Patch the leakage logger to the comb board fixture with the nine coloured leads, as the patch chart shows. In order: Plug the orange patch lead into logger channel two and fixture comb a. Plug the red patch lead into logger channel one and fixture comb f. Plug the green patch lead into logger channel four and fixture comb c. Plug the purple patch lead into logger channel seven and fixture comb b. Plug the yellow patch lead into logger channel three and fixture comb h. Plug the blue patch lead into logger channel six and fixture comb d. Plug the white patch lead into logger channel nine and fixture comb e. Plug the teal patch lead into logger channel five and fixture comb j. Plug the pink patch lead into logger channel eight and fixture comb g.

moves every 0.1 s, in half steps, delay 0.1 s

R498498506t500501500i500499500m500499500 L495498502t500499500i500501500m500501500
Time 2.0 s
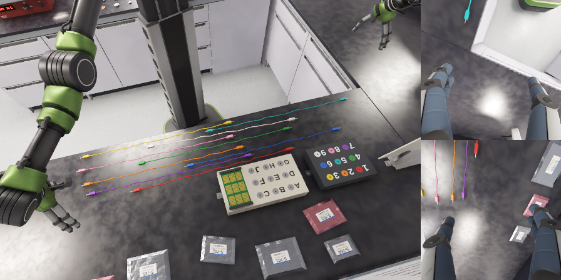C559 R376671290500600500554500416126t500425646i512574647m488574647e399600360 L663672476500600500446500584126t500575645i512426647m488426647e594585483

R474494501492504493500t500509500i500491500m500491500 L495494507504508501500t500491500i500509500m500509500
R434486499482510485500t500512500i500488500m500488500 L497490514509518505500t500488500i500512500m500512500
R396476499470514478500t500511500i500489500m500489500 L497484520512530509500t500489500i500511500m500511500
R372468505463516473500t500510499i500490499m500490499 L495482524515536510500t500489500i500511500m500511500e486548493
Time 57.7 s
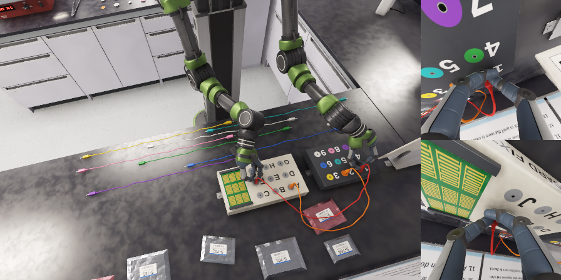C559 R527712325527584452570517569000t500497642i512497642m488516646e476681434 L633713339524581447594467492000t500504643i512504642m488485646e576678451

R498496502 L498494502
R498494502 L498494502t500473482m500530485
L498494502
hold
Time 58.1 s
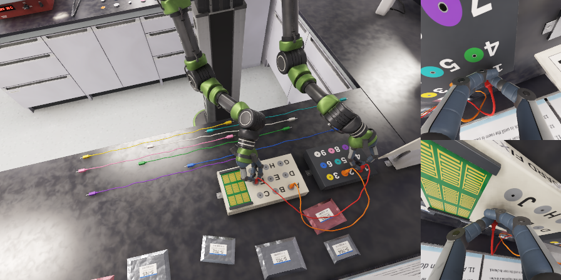C559 R527712325526584453570517569000t500497642i512497642m488516647e476681434 L633712339524582448594468492000t500504643i512504642m488485647e575679451

Rt500522486i500490494m500472487
Rt500521488i500491495m500473488
Rt500524485i500488493m500470486
R498498502t500513493i500494496m500484494 Lt500486492i500508495m500516494
R498500502t500500499i500499500m500499500 L498498502t500501500i500501500m500501500
Rt500499500i500501500m500501500 Lt500502500i500499500m500499500
Rt500498500i500502500m500502500 Lt500502500i500498500m500498500
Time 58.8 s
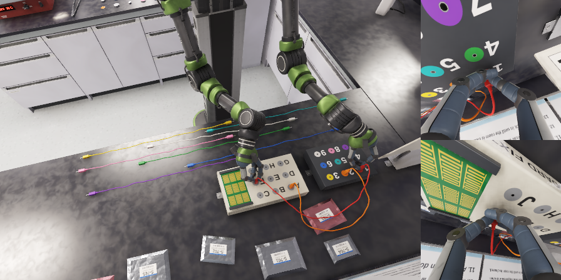C559 R527711325526584453570517569000t500495644i512499642m488517647e476681434 L633712339524582448594468492000t500506643i512502643m488484647e575679451

Rt500498499i500503499m500503499 Lt500502499i500497499m500497499
Rt500491500i500512501m500507499 Lt500508500i500487501m500493499
R498498502t500489501i500515503 L498496502500500506500t500509502i500484503
R500490502500500498500t500490502i500515504m500504499 L498486502499500516500t500509502i500484504m500496500
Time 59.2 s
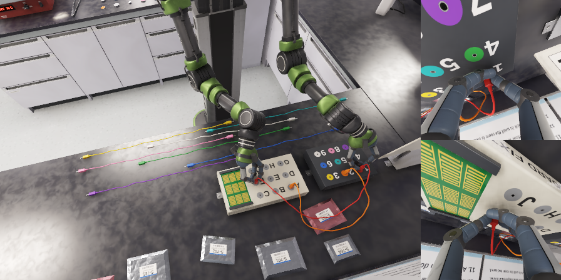C559 R526712325526585453570517569006t500490643i512504642m488522647e476681434 L633712339524582448594468492006t500511643i512496643m488479646e575679451

R502484504t500494502i500510503m500499500 L498478502497500524500t500506502i500490503m500501500
R504480504500500496500t500496501i500506502m500495500 L498474500497500530500m500505500
R504482504m500494500 L498478500497500526500i500497501
Ri500502501 L496484500497500518500
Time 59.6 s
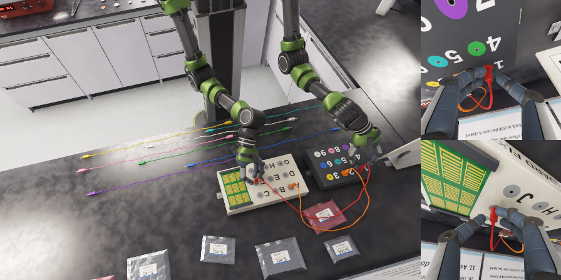C559 R527710326527584453570516569020t500482645i512517646m488522647e476681434 L632709339513584447598480493020t500518645i512484646m488479646e577678450

R500492502 Lt500501500
L498494502500500504500i500499500
hold
hold
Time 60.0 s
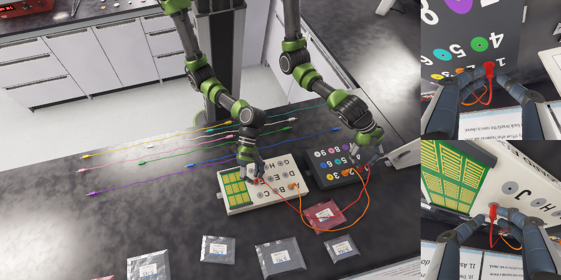C559 R527708326527584453570516569020t500481645i512518647m488518646e476681434 L632708339508584447599485493020t500519645i512483647m488482646e578677450

hold
R498494504 L498492504
R498484506 L498484508
R496466514 L496466514
R493446524 L493446524
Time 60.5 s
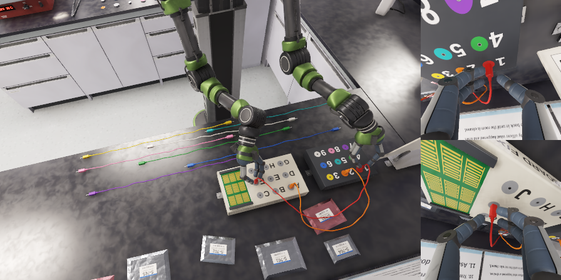C559 R527708326527584453570516569020t500481645i512518647m488518646e476681434 L632707339508584447599486493020t500519645i512482647m488482646e578677450

R489424542 L489424540
R484412555502500500500 L484412555
R476412567504498502500 L480412569504504498500
R466422569506496508500 L473422573508508494500
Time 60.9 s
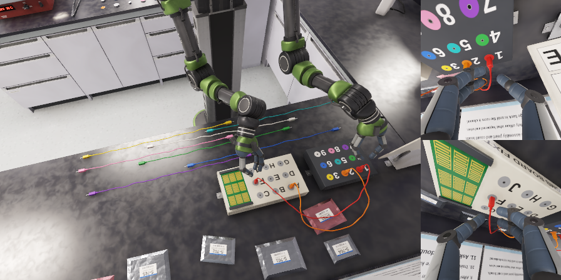C559 R525696332527584454570515569020t500481645i512518647m488518646e475682437 L630696345508584447599486493021t500519645i512482647m488482646e577679453

R452446556507490516500 L468446565516512489500
R438470542511484524500 L462468553523518485500
R427492525513480530500 L459490541529522481500
R421502515515478537500 L457502532533526479500
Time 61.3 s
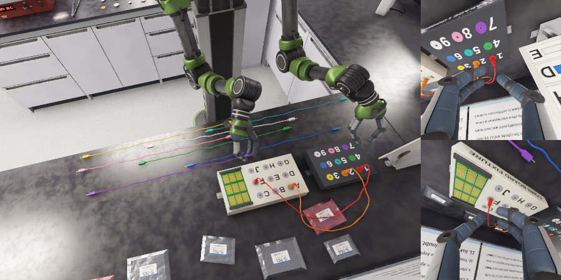C559 R518687341522588459565519574020t500481645i512518647m488518646e472683439 L625687355510588454597481484021t500519645i512482647m488482646e575681456

R420510511517476539500 L455508528535528477500
R418510511517476539500 L455510528535528475500
R418512511517476539500 L455512528535528475500
R420512511517476539500 L455512530537528475500
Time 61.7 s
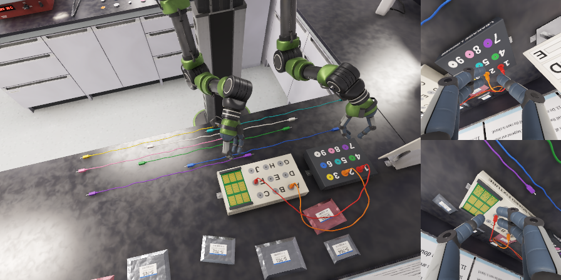C559 R506689343509594467552523582020t500481645i512518647m488518646e470684439 L619688360515593467591474468021t500519645i512482647m488482646e573681457

R420510511517476539500 L455512528537528475500
R420510511517476539500 L455512528537528477500
R420512511517476539500 L455512528535528477500
R420512511517476539500 L455512528535528477500
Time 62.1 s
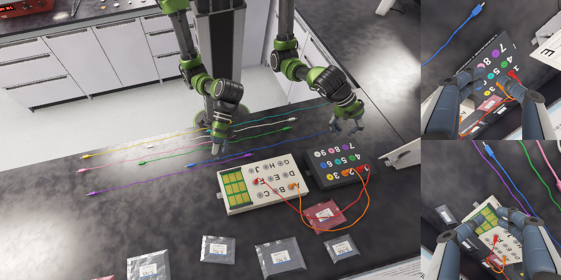C559 R491691344491597477533525591020t500481645i512518647m488518646e467684440 L611691365525596486580471447021t500519645i512482647m488482646e568682458

R420514511517478539500 L455512528535530475500
R420512511517478539500 L455512528535530475500
R420514511517476539500 L455514530535528477500
R420514511517476539500 L455514530535528477500
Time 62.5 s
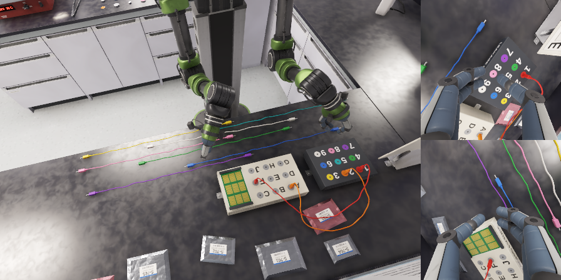C559 R480693346475595483518522596020t500481645i512518647m488518646e465685441 L605693369535594498567473431021t500519645i512482647m488482646e565683460

R420514511517476539500 L455514530535528477500
R420512511517476539500 L455514528537528475500
R419512513517476539500 L455514528537528475500
R419514513517476539500 L455514528535528475500
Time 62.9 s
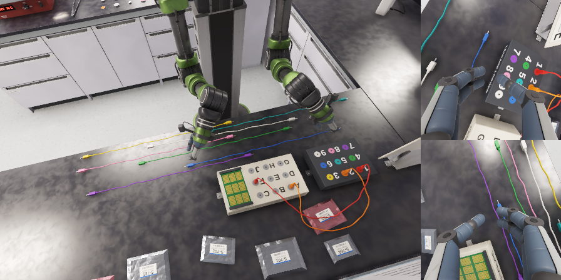C559 R465695347454588487498514599020t500481645i512518647m488518646e462686445 L598695374549587511551482416021t500519645i512482647m488482646e561684463

R419514513515476539500 L455514530535528477500
R419514513517476539500 L455514530535528477500
R419514513517476539500 L457514532535528477500
R421514513517476539500 L455516530535528477500
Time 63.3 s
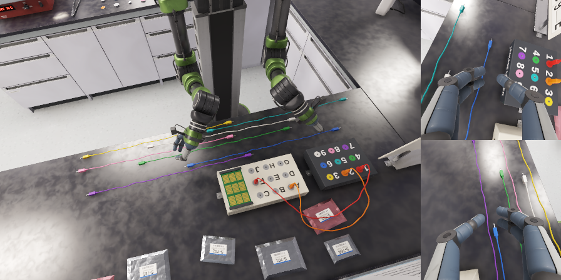C559 R453697349440579487485504599020t500481645i512518647m488518646e460687449 L591697378560578518537492407021t500519645i512482647m488482646e559685466

R419514513517476539500 L457516532535528477500
R419516513515476539500 L455516530535528475500
R417518513515476537500 L455518532535526477500
R417526515515478535500 L455526532531524479500
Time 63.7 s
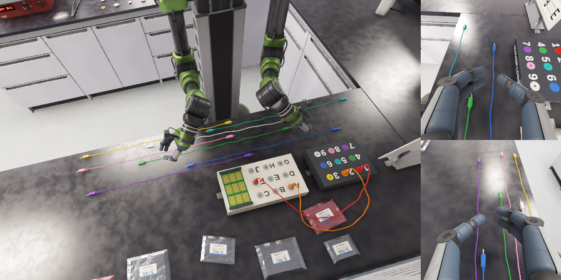C559 R438700350425564485471489595020t500481645i512518647m488518646e456688457 L584700383574563521520509402021t500519645i512482647m488482646e557686470

R411538515511482528500 L453540534525520483500
R407554515507488520500 L453554536518514489500
R405568515504492512500 L453566536510508492500
R411570515502496506500 L455572534
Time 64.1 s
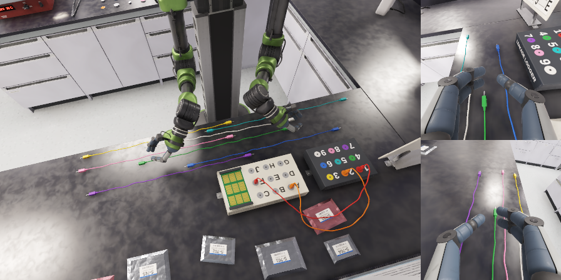C559 R425705352418554481465479591020t500481645i512518647m488518646e455688463 L577705388582554521511521403021t500519645i512482647m488482646e556687474

R430560512 L465562527
R450544510 L475546521
R472526507 L488526514500500502500
L494512508
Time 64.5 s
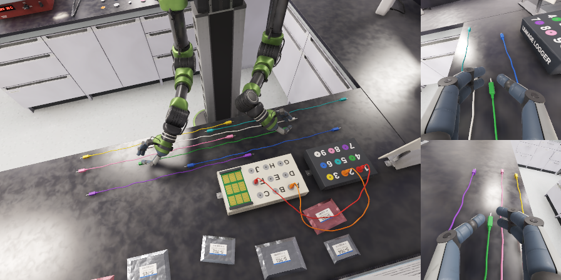C559 R412715353417552480464477590020t500481645i512518647m488518646e455688466 L571715392583552521510523403021t500519645i512482647m488482646e556687477

hold
hold
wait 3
R502498502 L502500502
R504498502
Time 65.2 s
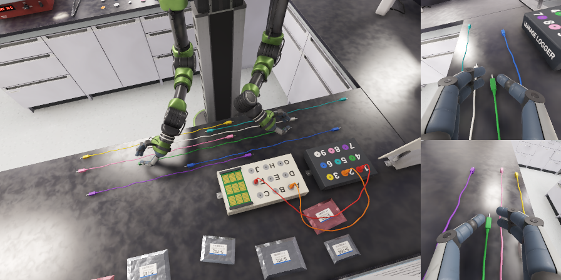C559 R411717354417552480464477590020t500481645i512518647m488518646e455688467 L570717393583552521510523403021t500519645i512482647m488482646e556687478

hold
hold
hold
R498512500t500503500i500497500m500497500 L502514502
R496528498t500506498i500495499m500496499 L502528502
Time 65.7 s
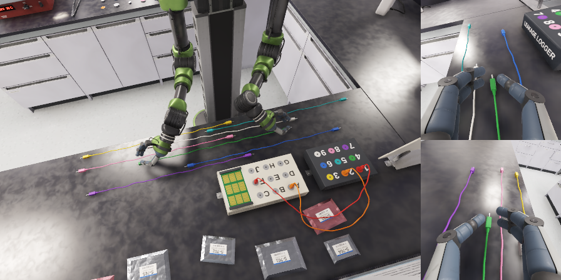C559 R411717354417552480464477590020t500481645i512518647m488518646e455688467 L570717393583552521510523403021t500519645i512482647m488482646e556687478

R494542496t500502500i500497500m500498500 L504542502
R496546498t500507498i500494498m500495499 L502546500
R498538500t500514494i500489495m500489496 L502538500500502500500
R500528502t500501500i500498500m500499500 L500528502
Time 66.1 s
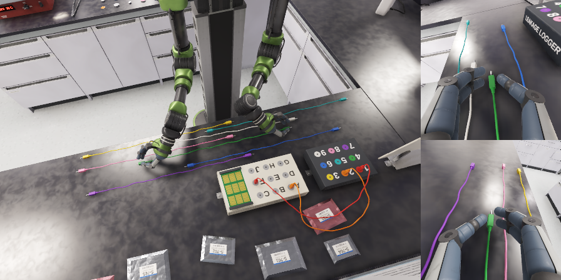C559 R410723353417552480464477590010t500487644i512513646m488514646e455688466 L570723393583552521510523403021t500519645i512482647m488482646e556687478

R500514502t500495503i500504502m500503502 L500516502
Rt500489504
Rt500489505
Rt500490503m500501500
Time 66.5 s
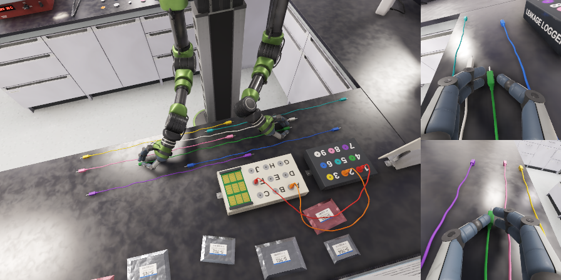C559 R411725352417552480464478591011t500486644i512513646m488515647e455688466 L570726393583552520509523403020t500519645i512482647m488481646e556687478

Rt500495502
Rt500501500 Lm500501500
Rt500503499
Rt500504499 Lt500501501
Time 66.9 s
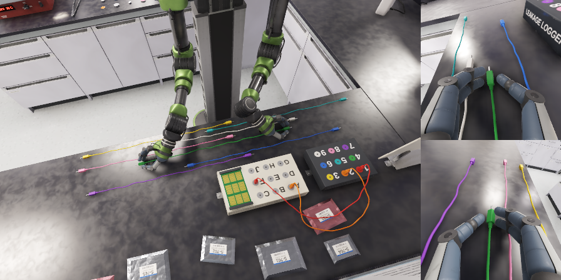C559 R410726353417552480464477590017t500481647i512514647m488515646e455688466 L570726393583552520509523403020t500519645i512482647m488481646e556687478

R500504502t500507499i500495500m500496500 Lt500496500i500505500m500505500
R502504502 L500502502
Rt500506500i500495500 L502504502t500495500i500505500
Rt500499500i500495500m500501500 Lt500495500i500505500m500506500
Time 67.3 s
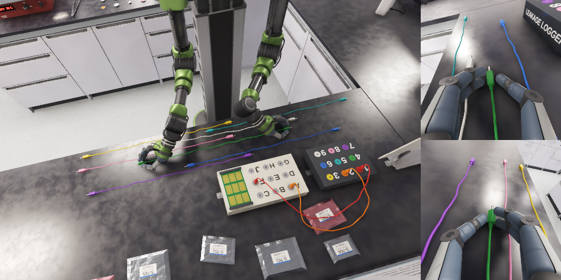C559 R410726353417552480464477590010t500486646i512511647m488515647e455688466 L570726393583552520509523403015t500516645i512486647m488482647e556687478

Ri500495500 Lt500496500i500505500m500506499
R500506504t500499499i500495500 L502504502t500495500i500505500m500507499
Rt500515494i500492496m500490497 Lt500495500i500505500m500508499
Rt500528486i500484490m500480492 Lt500495500i500505500
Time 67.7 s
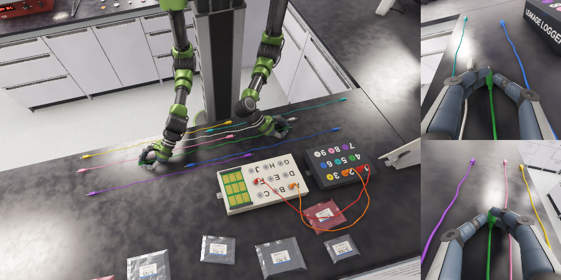C559 R410726352417552480464477590009t500485646i512506647m488515646e455688466 L570726393583552521509524403009t500511645i512490647m488482648e556687477

Rt500535479i500477485m500472487 Lt500495500i500504500
Rt500527482i500482488m500471485 Lm500509499
R502502504t500525484i500485491m500470485 L504502500t500498499i500502499m500506498
R502494504t500524485 L504496502t500486492i500512494m500517493
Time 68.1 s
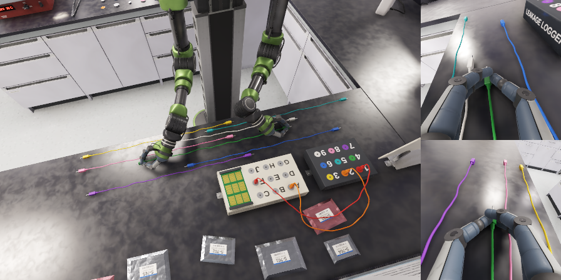C559 R410726353417552480464477590000t500494642i512498642m488515646e455688466 L570726393583552521509524403001t500507646i512495647m488482648e556687477

R502480502500504496500m500469484 L504480500498498502500t500475483i500521488m500527487
R504450498496508490500 L502450496492492508500t500470478i500524485m500531484
R506416494493514482500t500521488i500489493m500472486 L498418492486486513500t500475483i500519488m500528486
R510390490489520474500t500515492i500493496m500476489 L496390488477478519500t500482489i500513492m500524489
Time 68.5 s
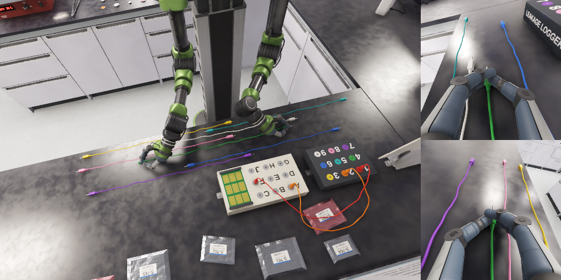C559 R411723352417553481465478591000t500494642i512498642m488515646e455688466 L570723392582553521510523403000t500503643i512500644m488484647e556687477

R512374488487526470500t500510496i500497499m500480492 L495376486473474521500t500488495i500508496m500520492
R514368487485528467500t500507497i500499500m500483493 L497370482471470523500t500491496i500506497m500517493
R514374487485528467500 L495376482473472523500
R512398488489524472500t500509496i500497499m500483493 L497398486477476519500
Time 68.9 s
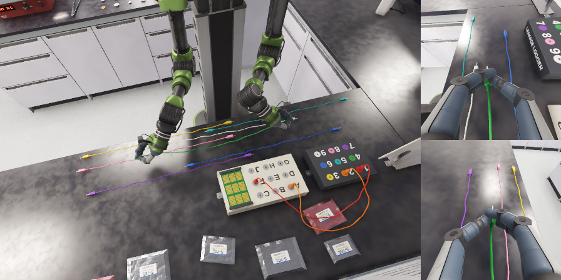C559 R413703350426566488475490596000t500493644i512499643m488514646e455688456 L569703390571567523523510403000t500504644i512500644m488484647e555686471

R508424494491518480500 L498426492484484513500
R506456498 L500458498
L500480502496496502500
hold
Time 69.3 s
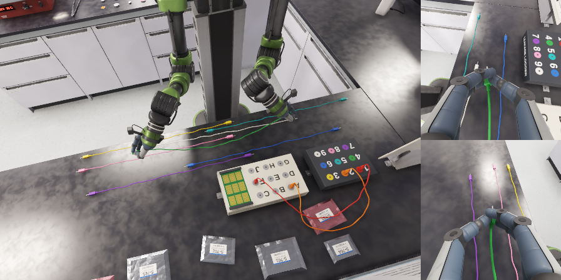C559 R414692349433574491484497599000t500492644i512499643m488514646e454687449 L569692388564574523531503405000t500504644i512499644m488484647e554685467

hold
hold
hold
B500505500
B500516500
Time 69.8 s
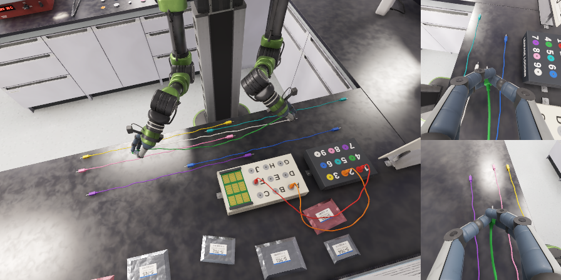C559 R414691349433574491484497599000t500492644i512499643m488514646e455687449 L568691388564574523531503405000t500504644i512499644m488484647e554685466

R504496504500500500500 B500531500
L512500504 B500545500
B500556500
B500562500
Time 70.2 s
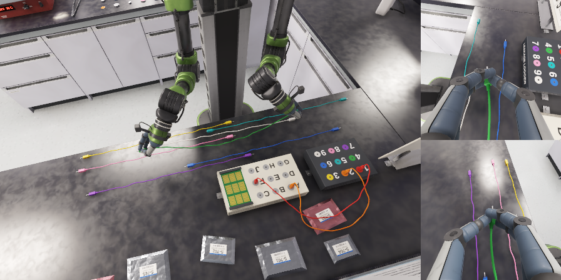C559 R424691352433574491484497599000t500492644i512499643m488514646e465687452 L578691390564573523531503405000t500504644i512499644m488484647e564685469

Rt500509496i500497498m500482492 B500564500
B500560500
B500553499
R494502500 B501543499
